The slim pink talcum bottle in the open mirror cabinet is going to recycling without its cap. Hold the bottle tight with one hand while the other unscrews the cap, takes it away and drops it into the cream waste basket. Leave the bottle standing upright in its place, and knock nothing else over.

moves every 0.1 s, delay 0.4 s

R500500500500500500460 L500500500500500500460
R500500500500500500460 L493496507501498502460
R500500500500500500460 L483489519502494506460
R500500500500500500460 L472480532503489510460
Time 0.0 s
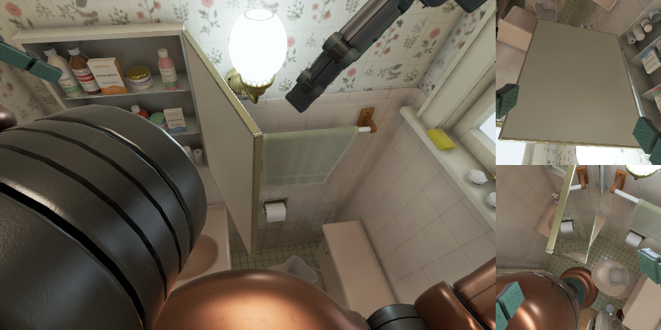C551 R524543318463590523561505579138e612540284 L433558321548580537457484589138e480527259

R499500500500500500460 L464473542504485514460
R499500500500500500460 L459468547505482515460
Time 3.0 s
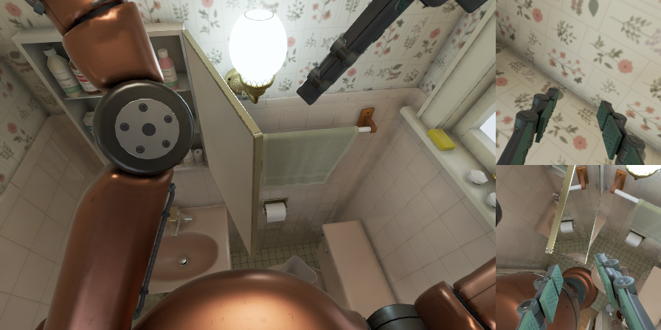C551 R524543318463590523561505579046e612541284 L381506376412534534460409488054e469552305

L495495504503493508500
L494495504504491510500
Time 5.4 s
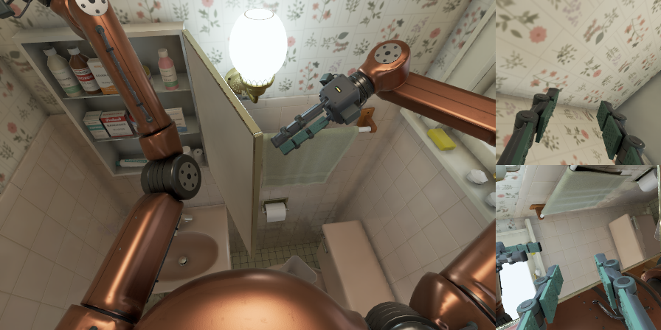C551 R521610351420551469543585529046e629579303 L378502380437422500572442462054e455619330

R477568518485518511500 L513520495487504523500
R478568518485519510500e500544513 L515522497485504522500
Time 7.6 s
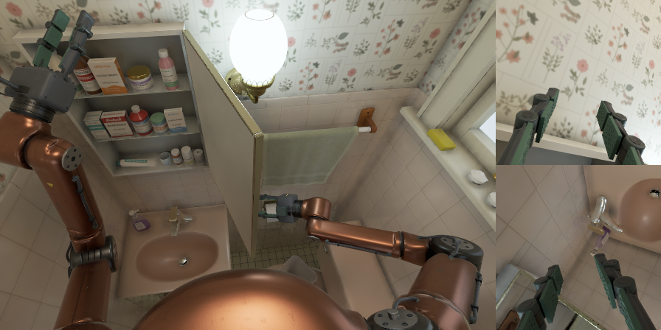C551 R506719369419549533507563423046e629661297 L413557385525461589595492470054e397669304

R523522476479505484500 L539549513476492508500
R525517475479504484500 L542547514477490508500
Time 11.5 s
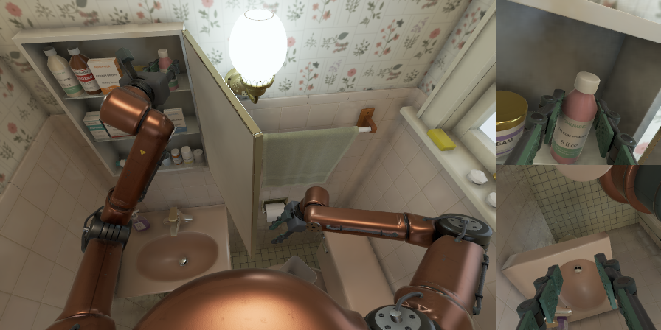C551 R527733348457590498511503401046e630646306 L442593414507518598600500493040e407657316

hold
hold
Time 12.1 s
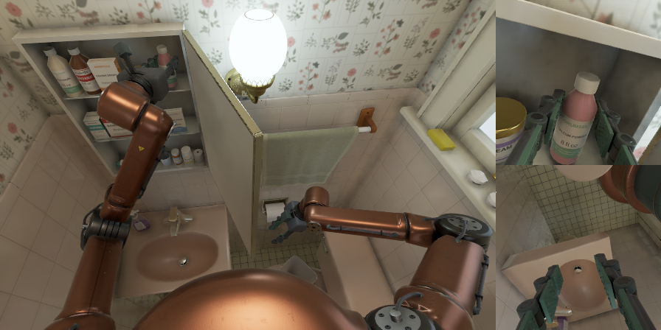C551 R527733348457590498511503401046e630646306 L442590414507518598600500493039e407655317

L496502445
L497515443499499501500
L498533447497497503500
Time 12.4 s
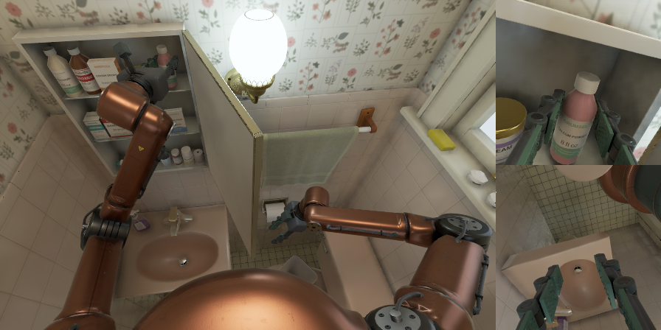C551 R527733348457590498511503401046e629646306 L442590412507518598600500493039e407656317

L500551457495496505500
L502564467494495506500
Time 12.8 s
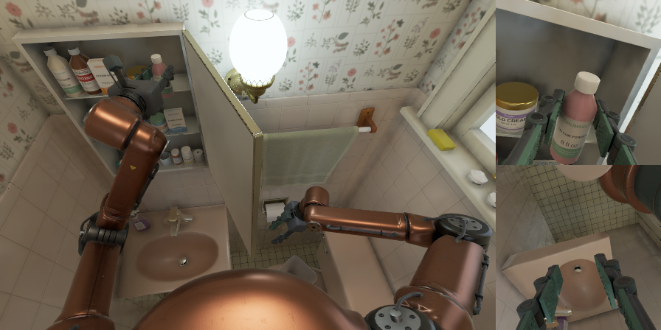C551 R527733348457590498511503401046e630646306 L441592397507518598600500493039e404662313

L504576482493494507500
L505576484493495507500e496536461
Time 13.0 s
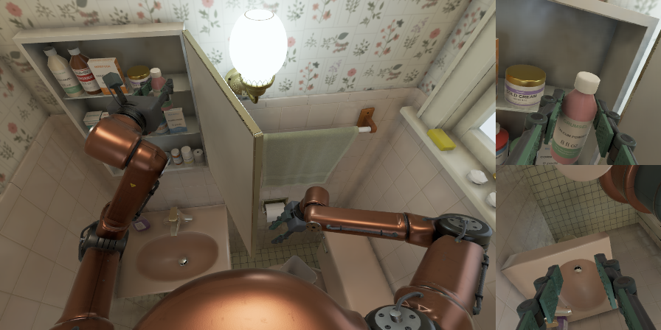C551 R527733348457590498511503401046e630646306 L441600390504520598600503495039e403668308

L505576486493495507500e495534459
R500500500499503499500 L505577487493496507500e495532458
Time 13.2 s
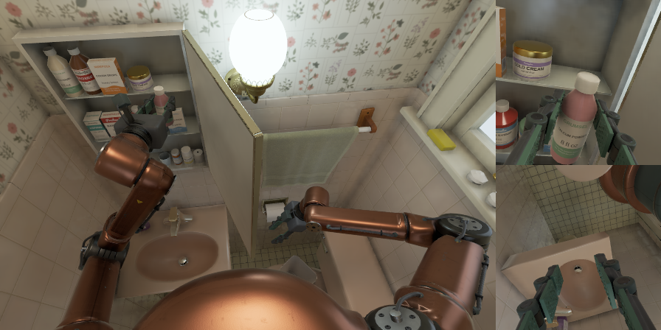C551 R527733348457590498511503401046e629646306 L442611387500523597600507498039e402675302

R499499500493515499500 L505577488494496507500e496530456
R499500500486529499500 L505577489494497506500e496528456
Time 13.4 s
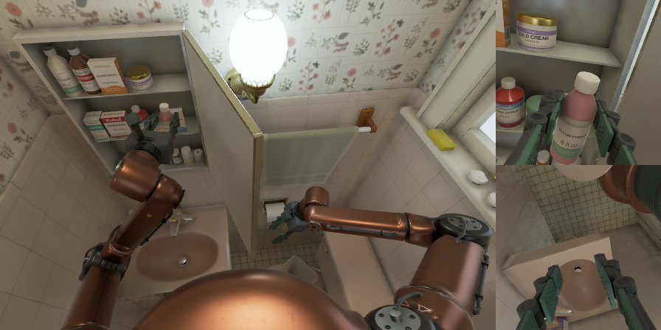C551 R527733348457590498511503401046e630646306 L442623384496527596599511501039e402681296

R500500499481540499500 L506576490494498506500e497525456
R501500499478546499500 L507577491494499506500e497523457
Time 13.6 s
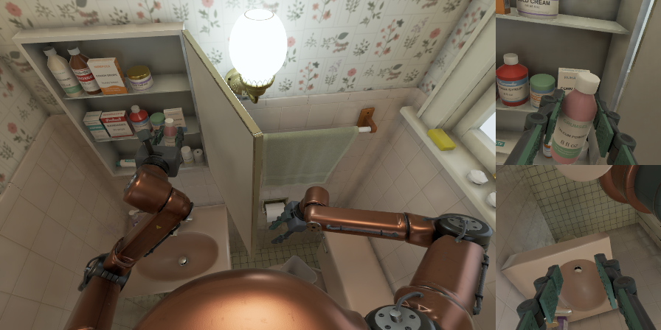C551 R527733348457590498511503401046e629646306 L443635382492530595599514504039e401686290

R500500499478548499500 L507576492495500505500e497520458
R500499500477549498500 L508577493495501505500e497518459
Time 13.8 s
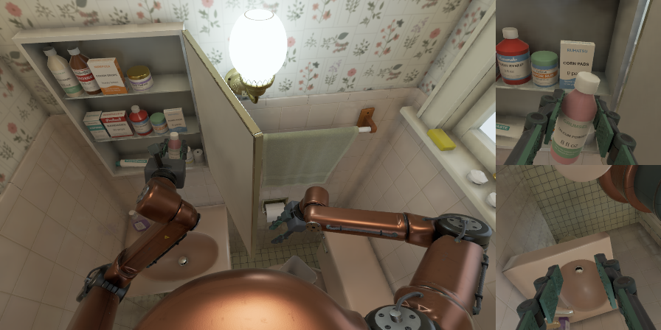C551 R527733348458591498503499400046e629647306 L444647380489533594598518505039e401690283

R500500500477549498500 L508577494496501504500e497515462
R500499500477549499500 L508577495496502504500e497512465
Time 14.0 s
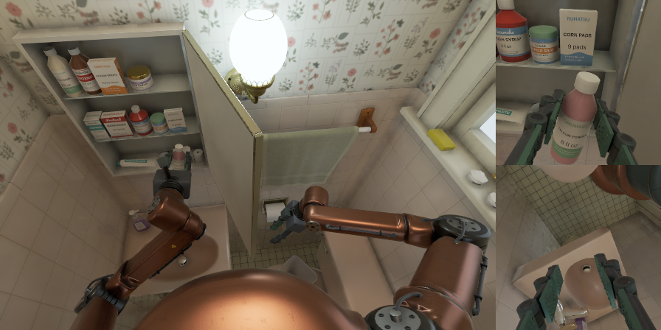C551 R527733348458591497481489402046e629649305 L445659379487535593597521506039e400694276

R500500499477549499500 L509577496496503503500e497510468
R500500500477549499500 L510576497496504503500e498508471
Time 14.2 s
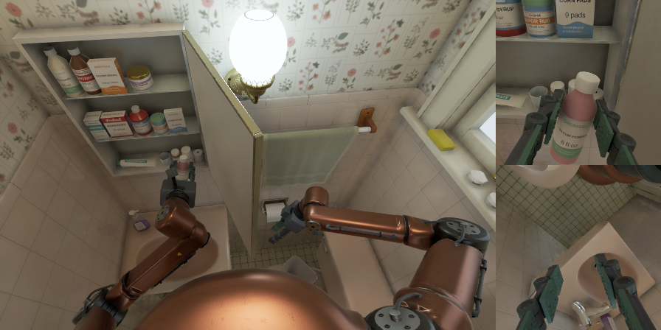C551 R527733348457590498457478412046e629650304 L446671378485537592597525506039e400697270

R500500500477549499500 L512576496496506503500e498507474
R500500500477549498500 L515575494497508502500e498505476
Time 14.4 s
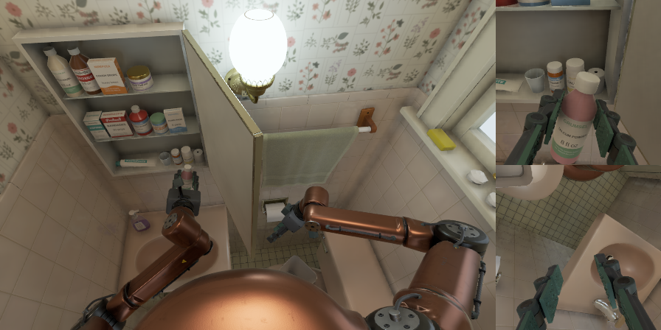C551 R527733348458591497436468430046e629652303 L447683377485539591596527505039e399699264

R500500500477549498500 L519574490497510502500e497504477
R499500499477549498500 L524571486497512501500e497503479
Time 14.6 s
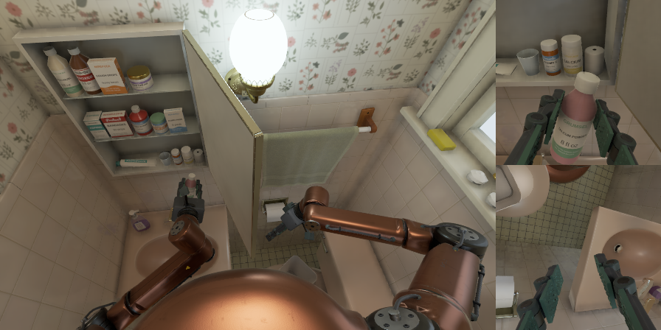C551 R527733348457590497420461453046e629654302 L448695377485540590596529503039e399701259

R500500499477549499500 L530567480497516501500e495502480
R500500499477549499500 L536563475496519500500e493500482
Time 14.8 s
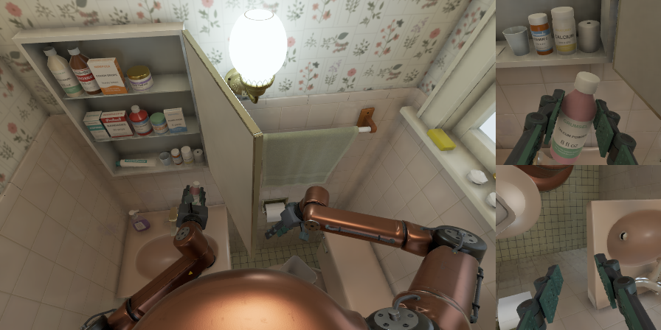C551 R527733348457590497411458481046e629656301 L450707376487542590595530500039e399702256

R500500499477549499500 L543556469496522500500e491499484
R499499500477549499500 L548548465496524499500e489497487
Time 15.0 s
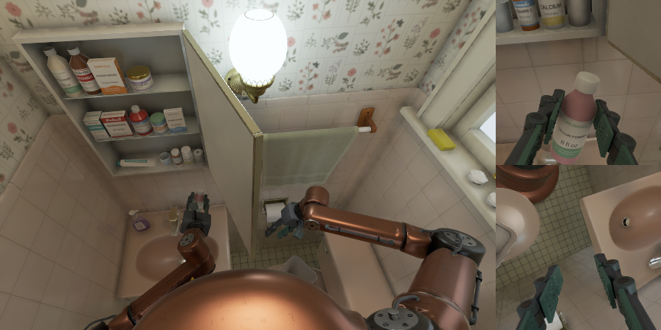C551 R527733348458591497410458510046e628658300 L453718375491543590595531494039e399702252

R500500500477549498500 L551539461497526499500e488495490
R500500500477549498500 L552531460497527498500e487494495
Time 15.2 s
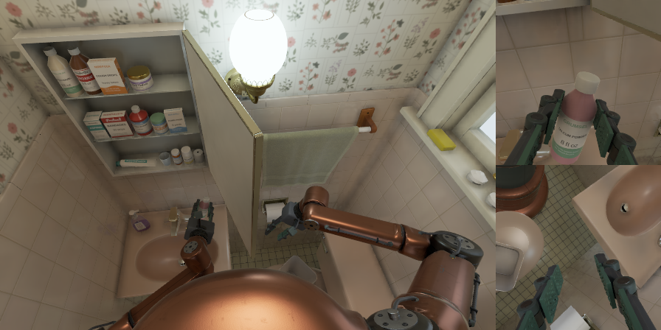C551 R527733348457590497416461538046e628660299 L458729372498544590594532486039e398703249

R500500500477549498500 L554526459497527498500e487493500
R500500500479546499500 L555523460497527498500e490494506
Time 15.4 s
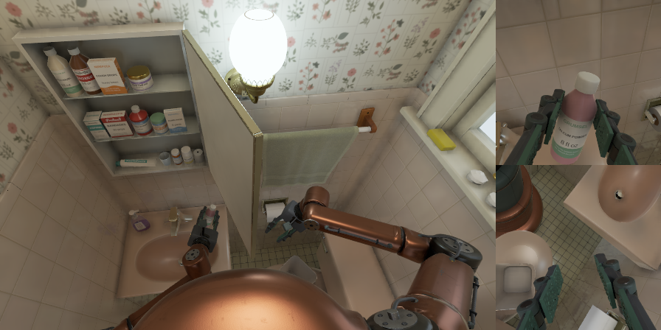C551 R527733348457590497429468563046e628662298 L465738368509546589592531475039e397703247

R500499500484534499500 L559521463497527498500e495495514
L562520467497526498500e501497522
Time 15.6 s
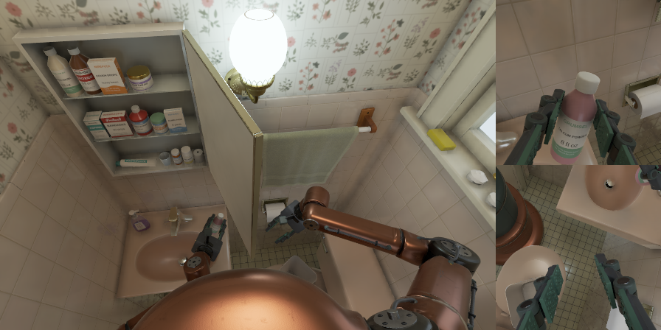C551 R527733348457590497448478583046e627664296 L473744362521547586587530462039e395702245

R500499499496509500500 L565518476498524498500e510499531
R500500500 L564517486498521499500
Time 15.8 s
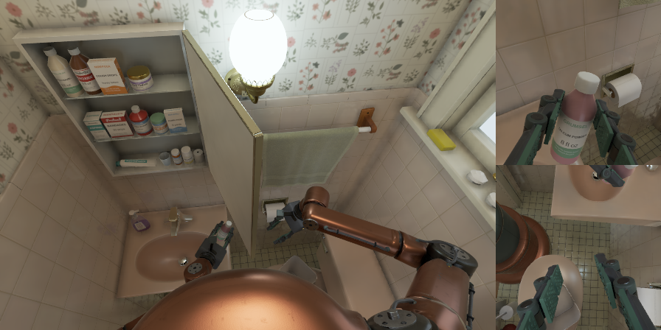C551 R527733348457590498471489595046e626666295 L481748355533548581582529450039e394701245

L557513498499516499500
R500500500 L546509507499510500500
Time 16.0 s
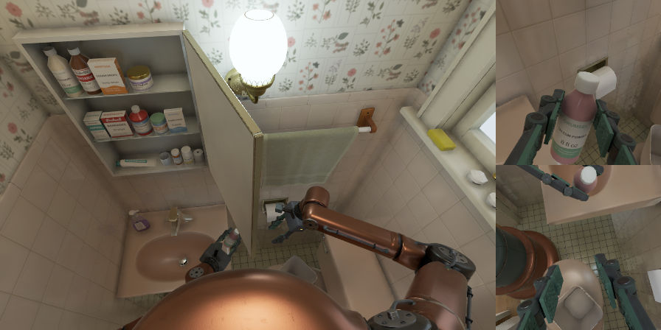C551 R527733348457590498490498599046e626668295 L490752350545549575574527438039e394701248

L530504508
hold
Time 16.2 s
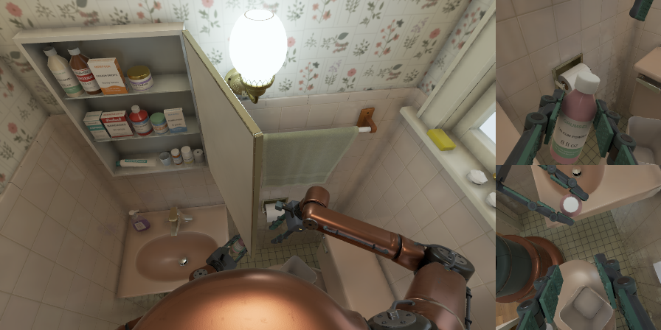C551 R527733348457590498494500600046e626668294 L500755346555549568566526429040e396701252

hold
hold
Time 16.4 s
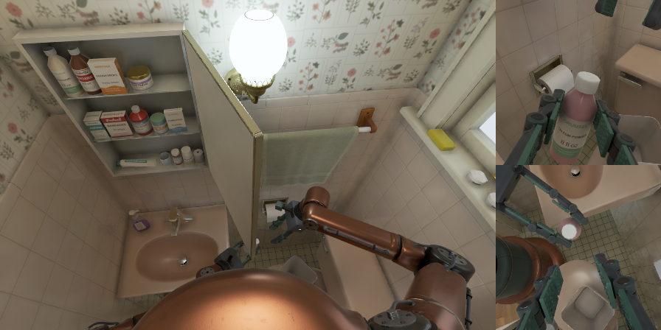C551 R527733348457590498495500600046e626668294 L509758345561549563559525423040e400702257

hold
hold
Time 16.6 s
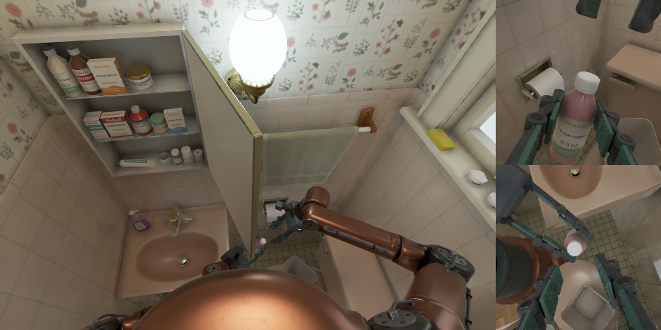C551 R527733348457590498495500600046e626668294 L513759346562549561557524422039e402702260

hold
L500499500
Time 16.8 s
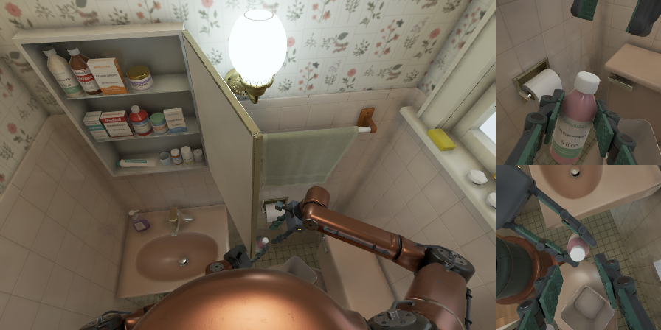C551 R527733348457590498495500600046e626668294 L514759347562550561557524422039e402702261

L500499500
R501500499 L501499501
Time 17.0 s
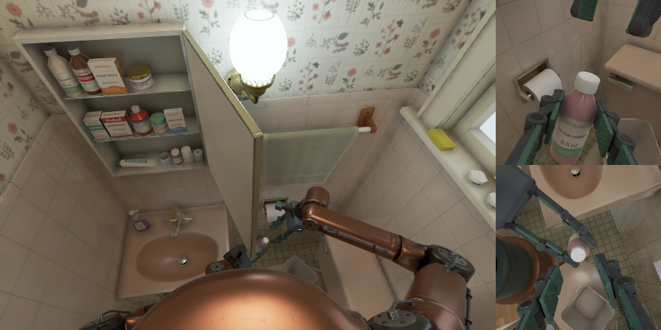C551 R527733348457590498495500600046e626668294 L514759347562549561557524422039e403702261

hold
hold
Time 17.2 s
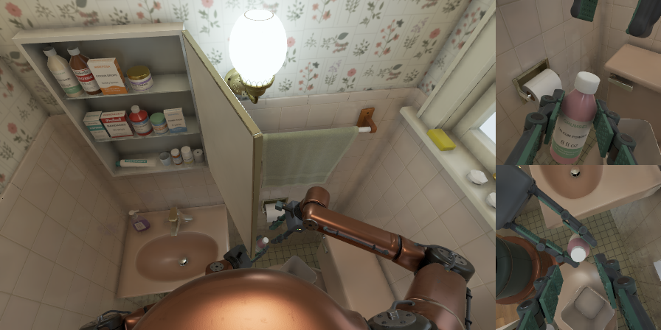C551 R527733348457590498495500600046e626668294 L514759347562549561557524422039e403702261

R500500500
hold
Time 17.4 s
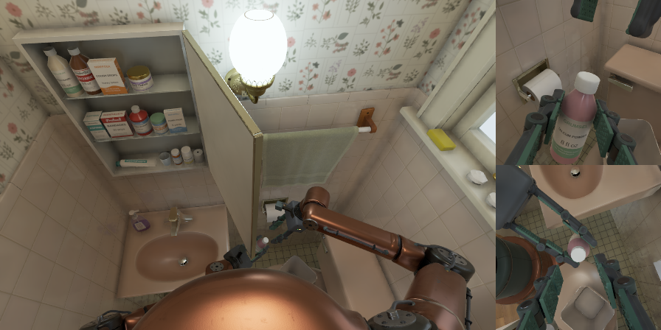C551 R527733348457590498495500600046e626668294 L515758347562549561557524422039e403702261

hold
R493511500500500500494
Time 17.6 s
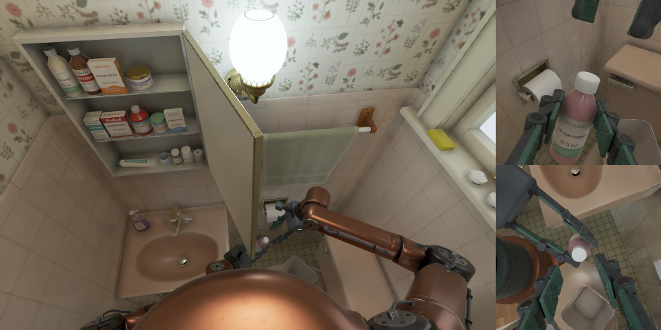C551 R528733348457590498495500600046e626668294 L515758347562549561557524422039e403702261

R487523500
R483533499
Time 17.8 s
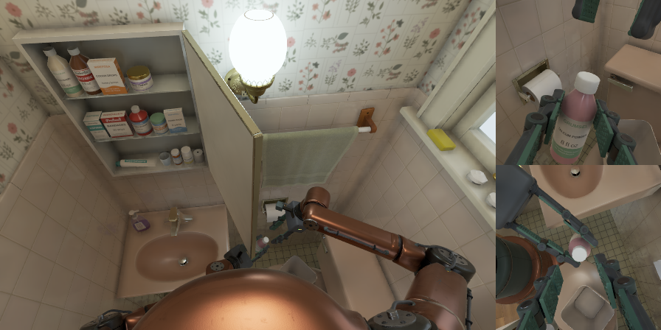C551 R528733348457590498495500600046e626668294 L515758347562549561557525422039e403702261

R482535499
R484531499
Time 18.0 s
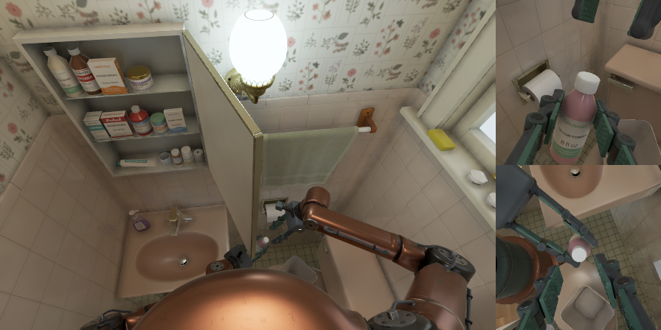C551 R527734348457590498495500600045e626668294 L515758347562549561557525422039e403702261

R488524499
R492515500
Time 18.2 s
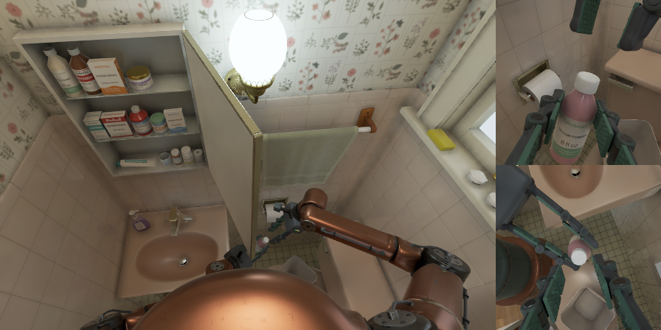C551 R525738348457590498495500600040e623671294 L515758347562549561557525422039e403702261

R496508500
hold
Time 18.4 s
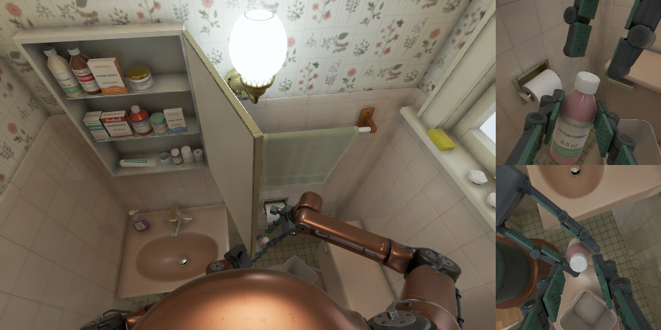C551 R522744348457590497495500600040e620675294 L515758347562549561557524422039e403702261

R500501499500500500460
R500500499
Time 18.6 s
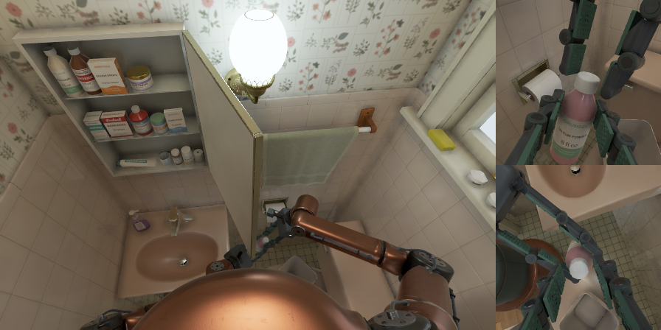C551 R521747348457590498495500600040e618677294 L515758347562549561557524422039e403702261

hold
hold
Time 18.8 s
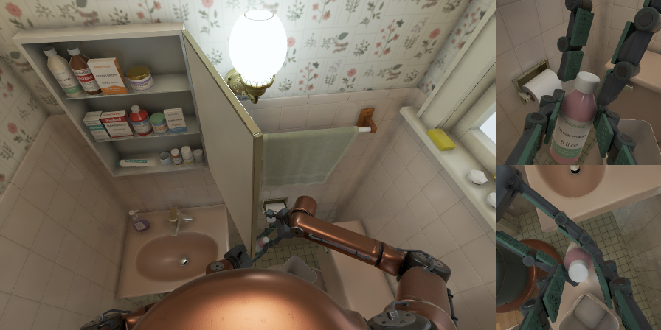C551 R520748348457590498495500600040e618677294 L515758347562549561557524422039e403702261

hold
hold
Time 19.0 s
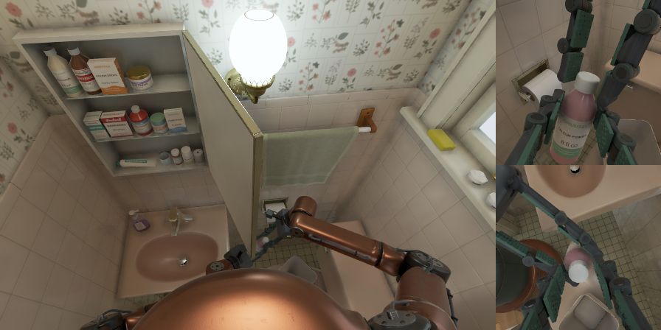C551 R520748348457590498495500600034e618677294 L515758347562549561557524422039e403702261

R500499500501498500500
R500499500504492500500
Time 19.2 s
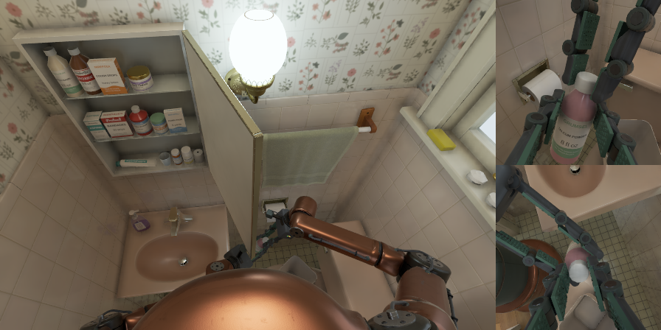C551 R520748348457590498495500600024e618677294 L515758347562549561557525422039e403702261

R500499500508483500500
R500499499514470501500
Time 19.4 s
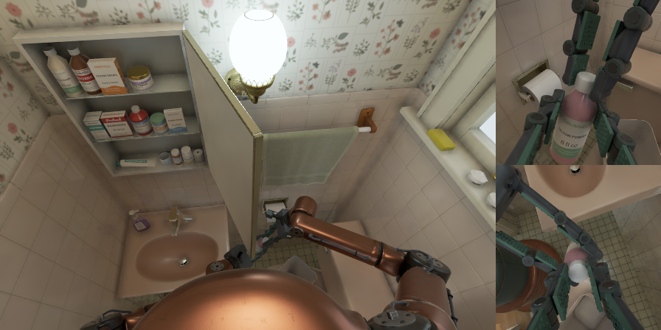C551 R520748348457590498495500600023e618677294 L515758347562549561557524422039e403702261

R500499499520459501500
R501500500525448501500
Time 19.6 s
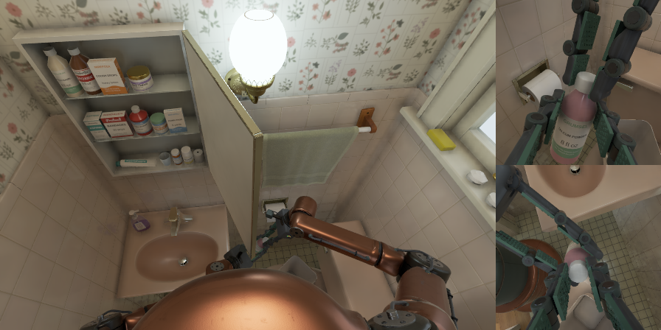C551 R520748348457590498493499600023e618677294 L515758347562549561557525422040e403702261

R500499500529439502500
R502499501532433502500
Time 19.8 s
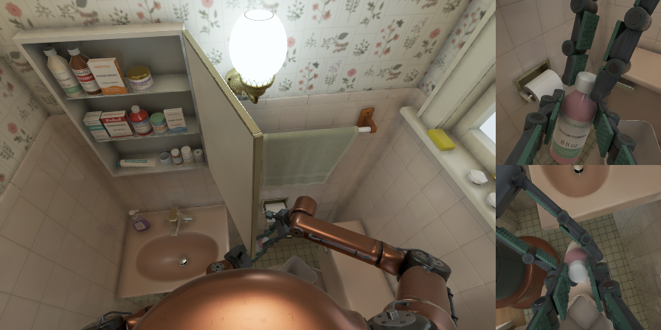C551 R520748348457590498482494598023e618676295 L515758347561549562558525422040e404702260

R501499500533431502500e507474518 L499500499
R502499501534430502500
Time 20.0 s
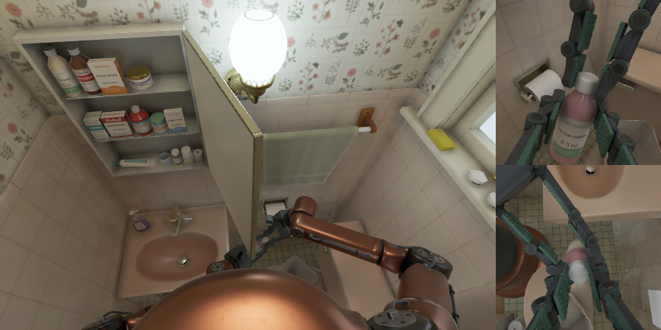C551 R520748348457590498459483589022e619674297 L515758347561549562558525423040e404702260

R502499501534430502500
R502499501534430502500
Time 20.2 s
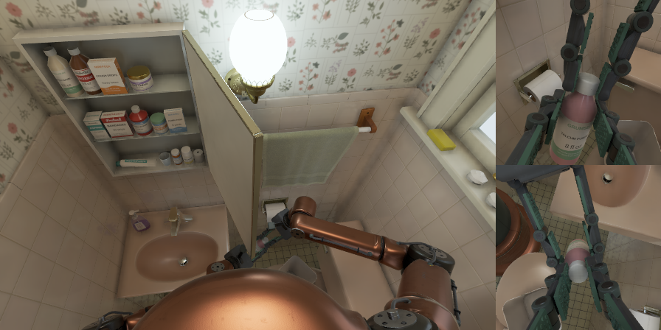C551 R520748348457590498432469566022e620670299 L515758347561549562558525422037e404702260

R501499501533431502500
R501499501533431503500
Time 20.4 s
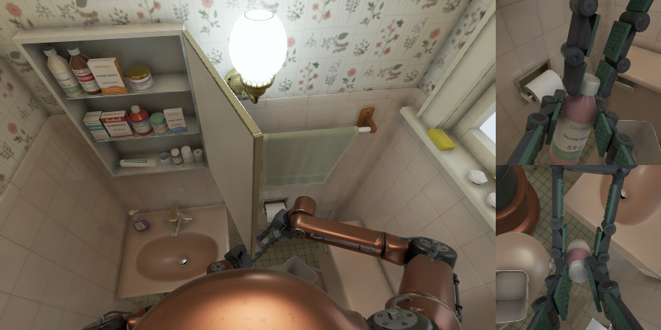C551 R520748348457590497414460531022e621666302 L515759347561549562558525422037e403702260

R501499501533431503500
R501498501533431503500e501475516
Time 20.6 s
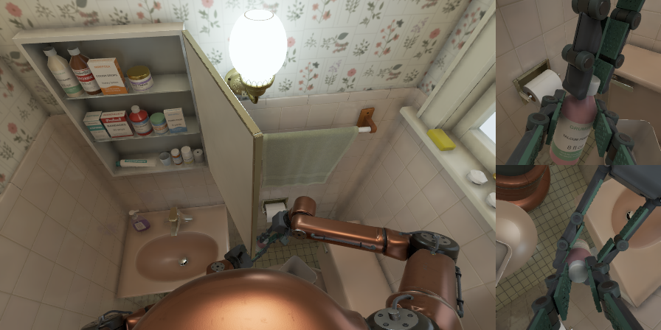C551 R520748348457590497410457490022e622663305 L515759347562550561557525422037e403702261

R501498501533431503500
R501498501533431502500
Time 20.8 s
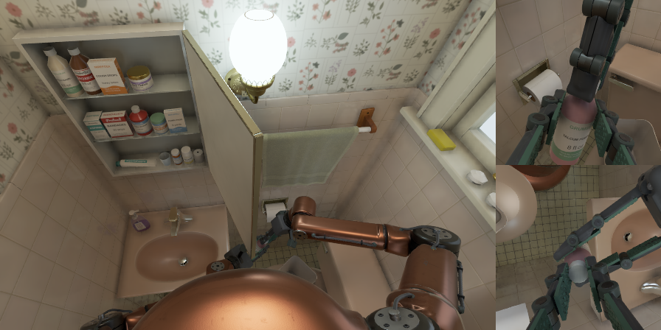C551 R520748348457590497422462451022e622660307 L515759347562550561557525422037e403702262

R501498501533431502500
R501498500533430502500
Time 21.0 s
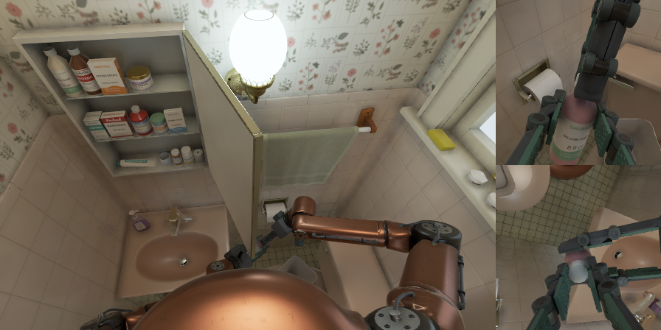C551 R520748348457590498446472420022e622656309 L515759347562550561557525422037e403702262

R501499500533430502500
R501499500533430502500
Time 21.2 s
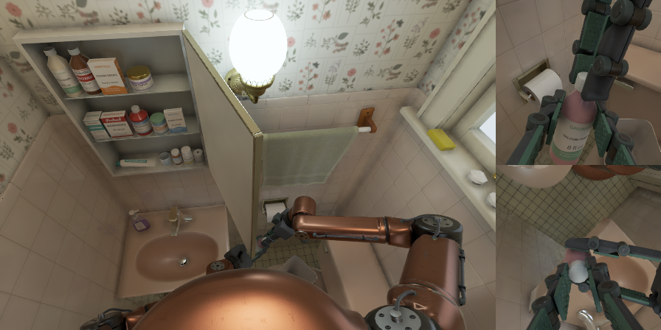C551 R520748348457590498480488403022e622653312 L515758347562550561557525422037e403701262

R501499501533431502500
R501499501532431502500
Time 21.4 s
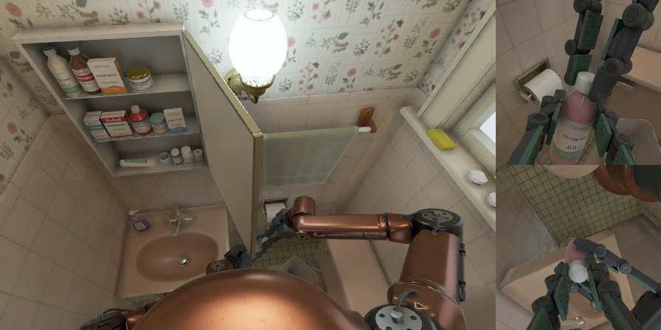C551 R520747348457590498516505402022e621649314 L515758347562550561557525422037e403702262

R501499500532431502500e492474517
R501499500532430502500
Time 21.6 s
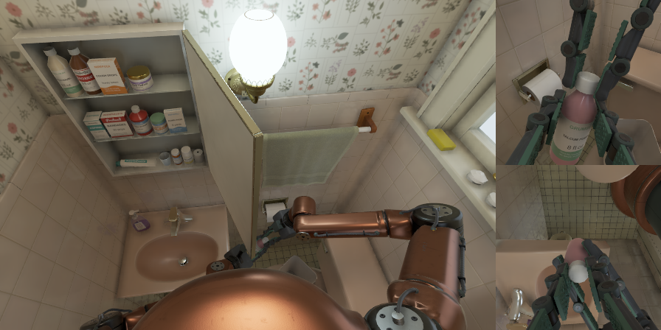C551 R520747348457590498551522417022e621646316 L515758347562550561557525422037e403702262

R501499500533430502500
R501498500533430502500
